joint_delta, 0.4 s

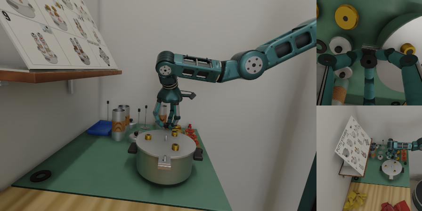R joints -2 51 44 -39 -108 -74, 605 -50 126, 1 0 -100, 37 93 0, 26, tips 0 -22 152, 19 11 152, -18 10 152. Torso joints 726. Base. Camera 632 569 341, 2 -97 -22, -100 -4 7

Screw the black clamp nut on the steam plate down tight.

R496472558482531403506t500497500i502501500m497502500 B500500500
